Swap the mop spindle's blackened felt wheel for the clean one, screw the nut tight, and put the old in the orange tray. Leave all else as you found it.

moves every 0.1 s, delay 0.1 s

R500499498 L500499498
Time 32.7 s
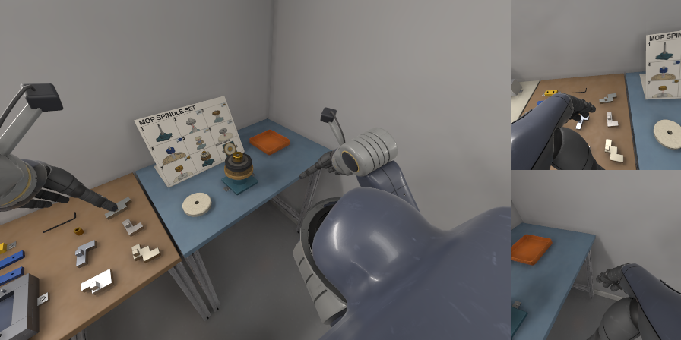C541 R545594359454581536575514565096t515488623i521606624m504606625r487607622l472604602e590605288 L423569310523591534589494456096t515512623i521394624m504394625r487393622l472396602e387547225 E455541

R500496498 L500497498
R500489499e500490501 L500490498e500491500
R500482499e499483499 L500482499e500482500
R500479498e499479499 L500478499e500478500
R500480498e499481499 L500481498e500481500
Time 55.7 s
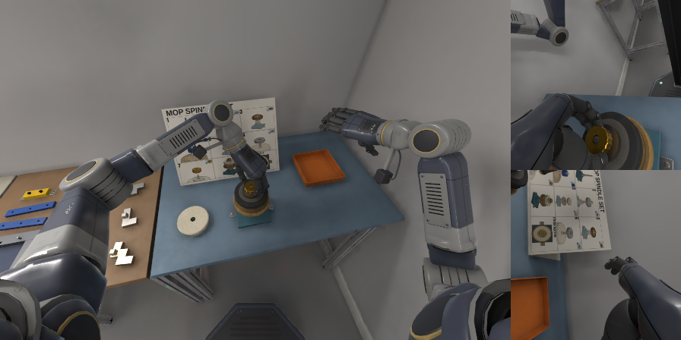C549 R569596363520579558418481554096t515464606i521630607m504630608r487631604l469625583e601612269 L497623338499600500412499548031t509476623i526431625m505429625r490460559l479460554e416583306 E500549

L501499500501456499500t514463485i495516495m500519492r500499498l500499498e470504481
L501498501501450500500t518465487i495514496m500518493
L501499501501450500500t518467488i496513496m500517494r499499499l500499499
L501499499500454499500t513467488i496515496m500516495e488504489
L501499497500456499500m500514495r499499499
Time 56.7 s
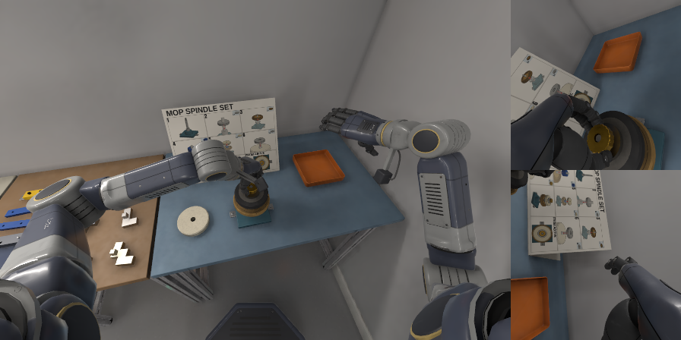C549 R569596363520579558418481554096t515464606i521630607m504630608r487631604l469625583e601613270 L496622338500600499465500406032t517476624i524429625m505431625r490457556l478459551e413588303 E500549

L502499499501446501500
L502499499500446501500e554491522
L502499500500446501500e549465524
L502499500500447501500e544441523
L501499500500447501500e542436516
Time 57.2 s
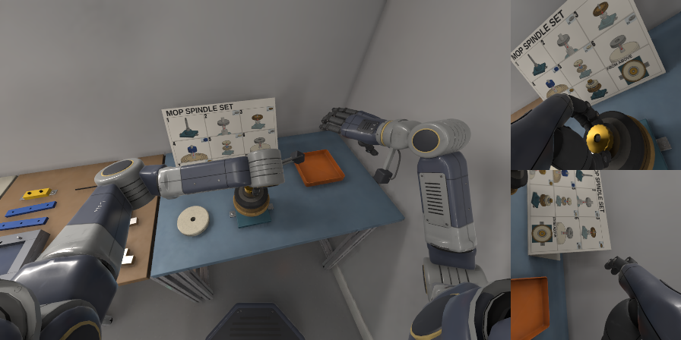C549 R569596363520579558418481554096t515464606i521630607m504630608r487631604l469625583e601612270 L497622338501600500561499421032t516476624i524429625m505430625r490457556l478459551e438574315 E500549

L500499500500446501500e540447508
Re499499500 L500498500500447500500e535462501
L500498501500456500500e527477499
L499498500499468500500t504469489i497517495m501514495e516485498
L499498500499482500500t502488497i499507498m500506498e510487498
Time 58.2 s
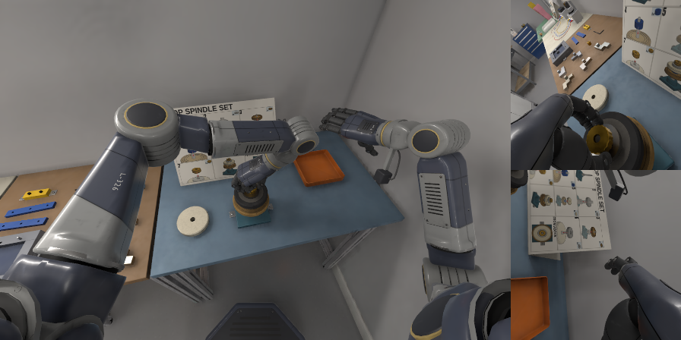C549 R569596363520579558418481554096t515464606i521630607m504630608r487631604l469625583e600613269 L497622338500600500600500504038t516479624i525425625m505426625r490457556l478459551e454554316 E500549

L499499498500534500500t500504500i499499500m501496500r500502506l500502505
L499499498500545500500t499502500m501500500r500504505l501502505e481483498
L499499499500549500500r500502505l500500502
L498499499500550500500r500499503l500500502e470483496
L498500499500550500500r500499503
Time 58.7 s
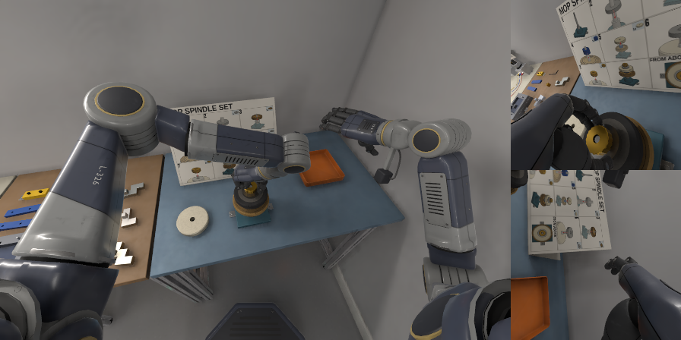C549 R569595363520579559418481554096t515464606i521630607m504630608r487631604l469625583e600612270 L497622338500600500575500434045t515483624i524423625m506424625r490460563l478461556e442544315 E500549

L499500499500550500500r500500502e461485491
L499500499500550500500l501500502
L499499499500550500500r500501501e454492485
R499499499 L499499499500549499500e453491481
L498499499500548499500l500500501
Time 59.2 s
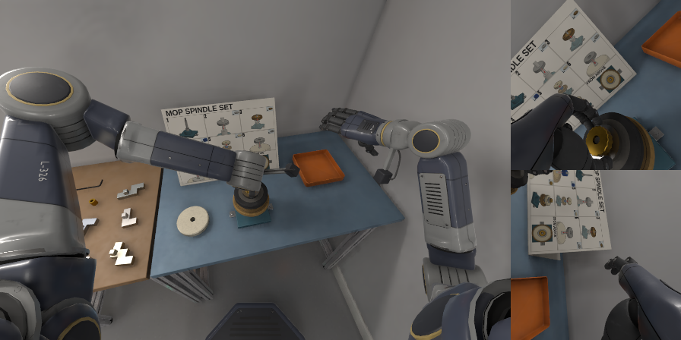C549 R569596363520579558418481554096t515464606i521630607m504630608r487631604l469625583e601613269 L497622338499600500490500401044t515483624i524423625m506424625r490460565l479461559e420538308 E500549

L499499499500542499500e470496483
L499499500500534499500
L499499500499530499500
L500499501499528500500
L500499501500527500500
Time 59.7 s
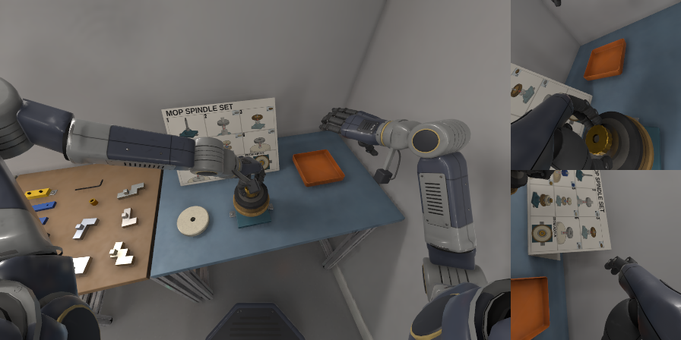C549 R569596363520579558418481554096t515464606i521630607m504630608r487631604l469625583e601613270 L497622338499600499427499431044t515483624i524423625m506424625r490460566l479461559e409536301 E500549

L499500500500526499500e482537500
L499500500500526499500
L499500499500529500500
L499499498501534500500
L500499498501538500500
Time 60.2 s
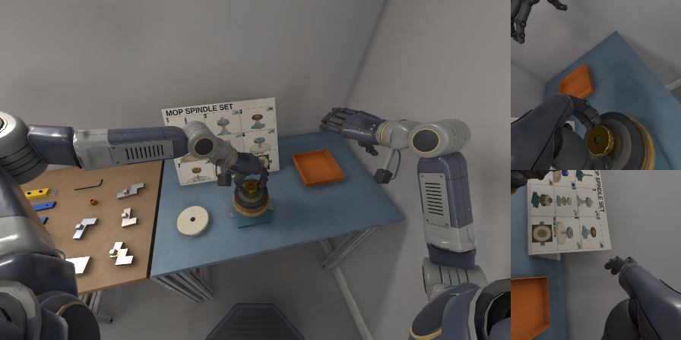C549 R569596363520579558418481554096t515464606i521630607m504630608r487631604l469625583e601612269 L497622338500600499403500477044t515483624i524423625m506424625r490460566l479461559e403557302 E500549

L500500499500543500500e520528514
L500500499500548500500
L500500499500550500500e541511522
L500500499500550501500
L500499499501551501500e552499520
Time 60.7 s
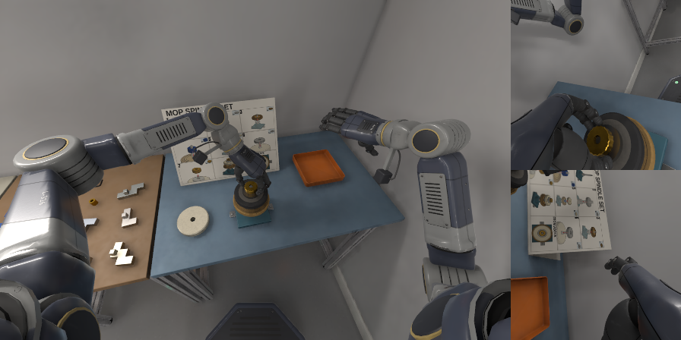C549 R569596363520579558418481554096t515464606i521630607m504630608r487631604l469625583e601613269 L497622338500600499419501559044t515483624i524423625m506424625r490460566l479461559e420567311 E500549

L500500499501550500500t500497500i500503500m500503500
L500499499501541501500t500495500i500505500m500505500e546493512
L499499499501530501500m500505500
L499499500501517501500t500501500i500505500m500505500
Li500505500m500504500
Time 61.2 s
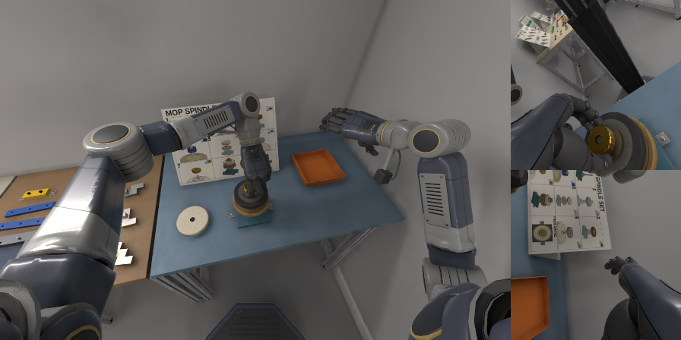C549 R569596363520579558418481554096t515464606i521630607m504630608r487631604l469625583e600612269 L497622338501600499480501598037t515480624i524428625m506429625r490460566l479461559e438565316 E500549

L498500499t501486498i499506499m500506498r500500499l500500499
Lt502469492i498513497m500512495r500500497l501500497
L498500500500498500500t504457483i497520493m500518491
L498499499500490500500t505460484r500500497l501499497
L498499498500479500500i497522493m499520492r500500497l501499498e480500497
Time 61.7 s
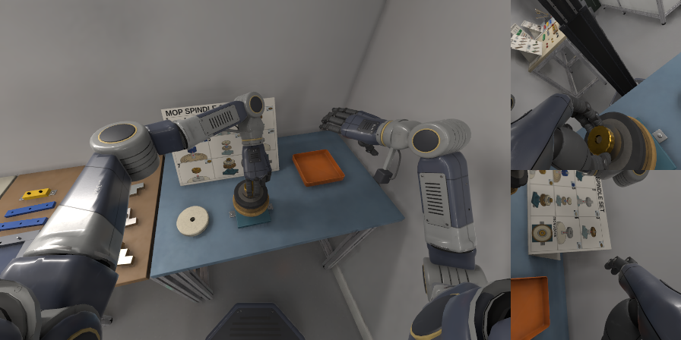C549 R569596363520579558418481554096t515464606i521630607m504630608r487631604l469625583e600612269 L497622338500600500479500598032t514477624i524429625m506431625r490460563l479461557e437565316 E500549

L498500498500466500500t505464487i498521494m499519493l500500498
L498500498501455500500t505467489i498519495m499517494r500500497l500500498
L498500498500450500500t505470491i498515496m500514495l500500498e452504484
L498500499500449500500t506475493i498513497m499512496r500499497l500499498
L498500499500449500500t506479495i498511498m499510497l500499498e457493479
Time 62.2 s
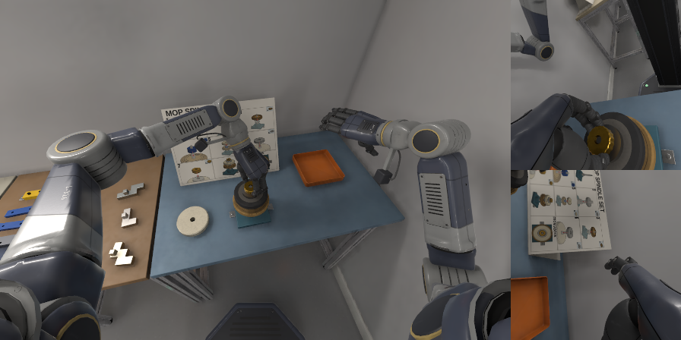C549 R569596363520579558418481554096t515464606i521630607m504630608r487631604l469625583e601613269 L497622338499600500418499558032t512478624i524430625m506431625r490460559l479460553e415567309 E500549

L498500498500449499500t506481495i498510498m500509497
L499500498500454499500t505482496r500499499l500499499e473476483
L499500498501460499500m500510497l500499499e487460489
L499500497501464500500t505478494i499513496m500512496r499499499
L499500497500468500500t504475493i499514496r499499499e508453496
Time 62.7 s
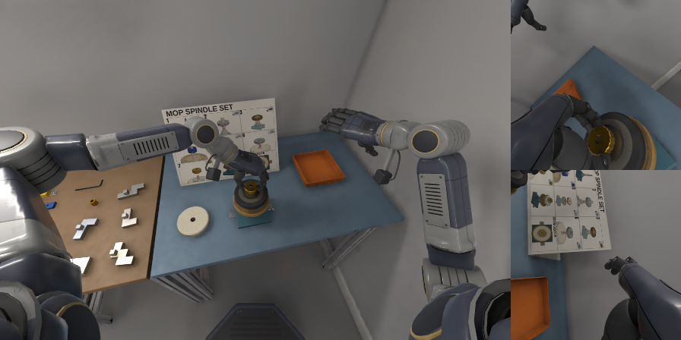C549 R569596363520579558418481554096t515464606i521630607m504630608r487631604l469625583e601613269 L497622338500600500403500476033t515478624i524429626m506431625r490459557l478458551e403550301 E500549

L499500497500472500500t504474493m500513495
L499500496500474500500t505472492i498515496m499514495r500499499e514470500
L500500496500473500500i497515496e507495503
L500500496500470500500e501518507
L500500497500467500500t506473492e502529511
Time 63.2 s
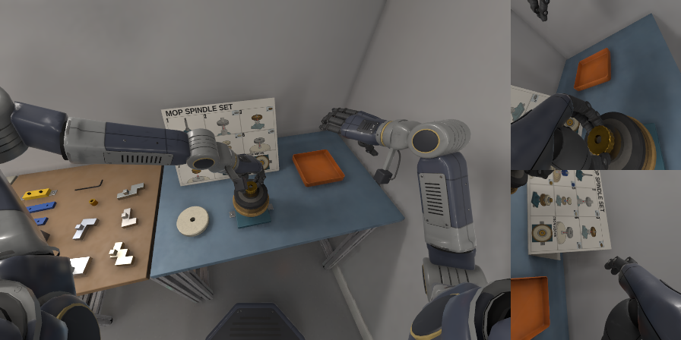C549 R569596363520579558418481554096t515464606i521630607m504630608r487631604l469625583e601612269 L496622338499600500428499430032t514478624i524430625m506431625r490457556l478458551e408540302 E500549

L500500497500464500500
L501500497500457500500
L501500497501451500500t504474492i498515496m500512495e541509523
L502500498501449500500e548506522
L502500498500449500500e551505518
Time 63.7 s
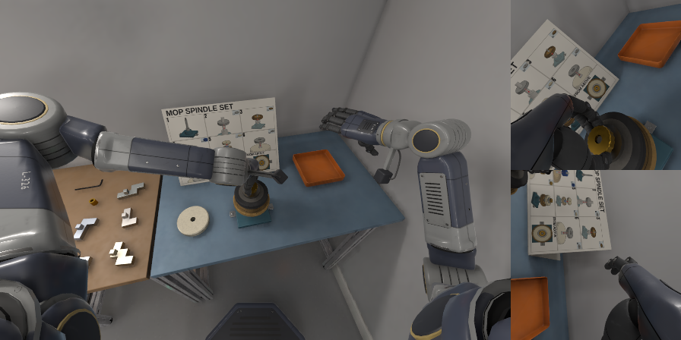C549 R569596363520579558418481554096t515464606i521630607m504630608r487631604l469625583e601613269 L496622338500600500499500400032t516478624i524429625m505432625r490457556l478458551e423548311 E500549

L502499498500449500500e551506514
L502499498500449501500e547508510
L501500498500449501500e545500505
L501500498500449501500e544487500
L501499499500449500500e541480496
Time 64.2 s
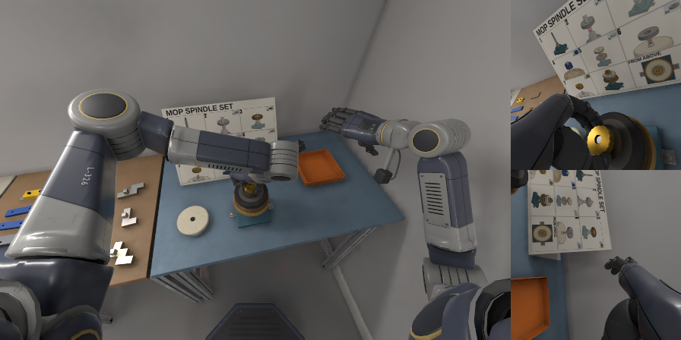C549 R569595363520579558418481554096t515464606i521630607m504630608r487631604l469625583e601612270 L496622338500600499582500442032t515478624i524430625m505432625r490457556l478458551e447547316 E500549

L501499499500452500500e534486495
L501499500500462500500t503473492m500513496e524493496
L501499500501474500500t502482496i499510498m500508498e516496497
L500499500501487500500t501496499i500503499m500502499
L500499500500497500500t501501500i500499500m500500499
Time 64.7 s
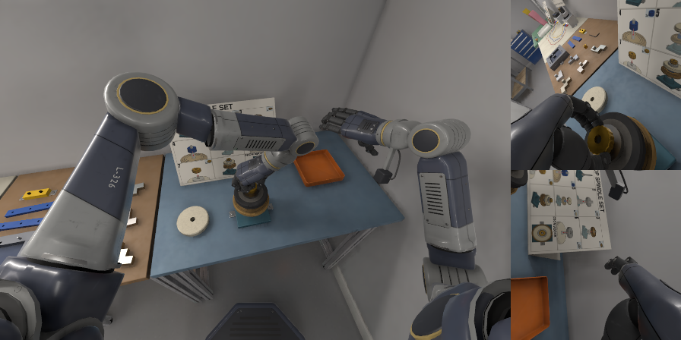C549 R569596363520579558418481554096t515464606i521630607m504630608r487631604l469625583e601612270 L496622338500600500600500508033t514478624i524429625m505431625r490457556l478458551e458543314 E500549

L500499500500502499500t501503500i500498500m500498500
L500499499500506499500t501503500i500497500m500497500
L500499499500514500500t501504500i500496500m500496500r500500501l500500501
L500500499501525500500t500503500m501495500r500500503l500502504e496490498
L499500499501537500500i499499500m501496500r500501504l500501503
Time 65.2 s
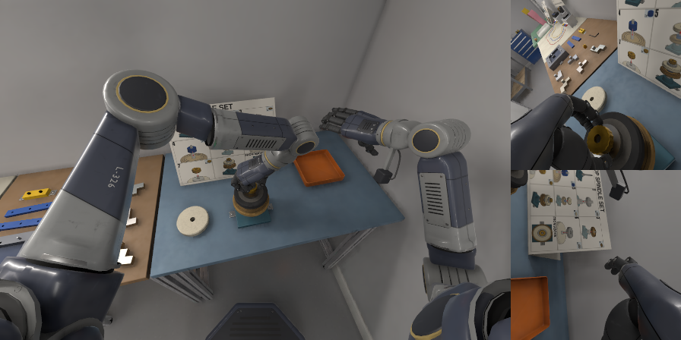C549 R569596363520579558418481554096t515464606i521630607m504630608r487631604l469625583e600612269 L497622338500600500600500493042t515482624i524424625m505426625r490458556l478458551e457540313 E500549

L498499499500546500500r500502507l501502505e483480495
L498499498500550500500t500499500m501500500r500501504l500500503e473487497
L498499498500550500500m500501500r500499503l500500503e462499500
L499500499500550500500r500500502l500500502e456505500
L499500500500550500500r500501503
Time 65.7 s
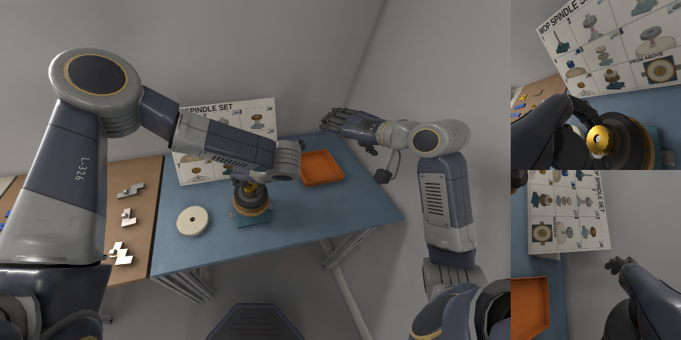C549 R569596363520579559418481554096t515464606i521630607m504630608r487631604l469625583e600612270 L496622338500600500557500418044t515483624i523424625m506424625r490458563l478460557e440536312 E500549

L499500499500550500500e449506492
L499499498500550499500l501500501
L499499499500550499500e452500482
L499499500500547499500
L499500499500539500500l500501501
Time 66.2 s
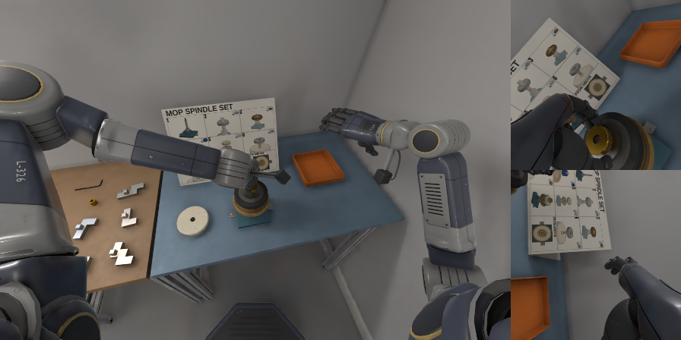C549 R569596363520579558418481554096t515464606i521630607m504630608r487631604l469625583e601613269 L497622338499600500466499406043t515482624i523424625m506424625r490460566l479460559e415536305 E500549

L499500500500533499500e476506489
L499500500499530499500
L499500501500529500500
L499500501500528500500e484523498
L499500500500527499500
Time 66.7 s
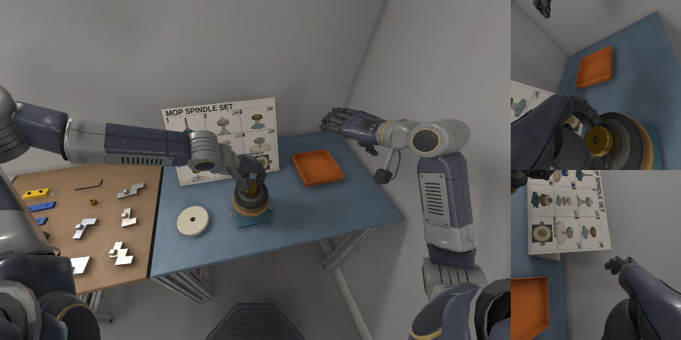C549 R569596363520579558418481554096t515464606i521630607m504630608r487631604l469625583e601612270 L497622338499600500418499443043t515482624i523424625m506424625r490460566l478461560e406541301 E500549

L499499499500528499500
L499499499500533500500
L499500498500537500500
L500500498500541500500e517532513
L501500499501546500500
